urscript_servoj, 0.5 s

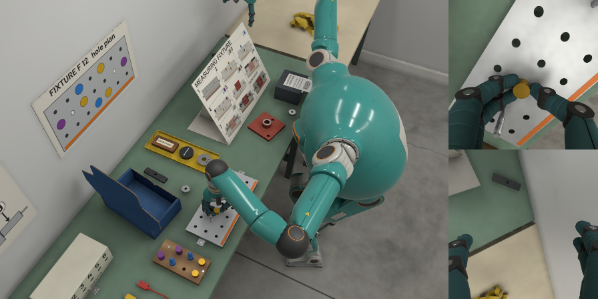R joints 77 123 -28 104 102 -94 53, 424 -515 257, 32 -26 -91, 73 -55 41, 126, tips 0 -75 146, 12 74 147, -12 74 147. L joints 81 92 -46 117 97 -92 61, 445 327 37, 2 0 -100, -98 -22 -2, 12, tips 0 15 145, 12 -14 147, -12 -14 147. Torso joints 387. Base. Camera 357 1015 1272, 5 -61 -79, -100 -8 -1
servoj([1.3482, 2.1537, -0.4859, 1.8233, 1.7832, -1.6369, 0.9290]) # right
rq_move(0) # right
set_thumb([0.000, -0.075, 0.146]) # right
set_index([0.012, 0.074, 0.147]) # right
set_middle([-0.012, 0.074, 0.147]) # right
servoj([1.4129, 1.6002, -0.8016, 2.0494, 1.6952, -1.6001, 1.0623]) # left
rq_move(231) # left
set_thumb([0.000, 0.015, 0.145]) # left
set_index([0.012, -0.014, 0.147]) # left
set_middle([-0.012, -0.014, 0.147]) # left
set_torso([0.387])
set_base([0.000, 0.000, 0.0000])

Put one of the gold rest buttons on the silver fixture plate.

servoj([1.4176, 1.6025, -0.7978, 2.0470, 1.7015, -1.6053, 1.0595]) # left
rq_move(223) # left
set_thumb([0.000, 0.018, 0.145]) # left
set_index([0.012, -0.016, 0.147]) # left
set_middle([-0.012, -0.017, 0.147]) # left
set_base([0.000, 0.000, -0.0003])
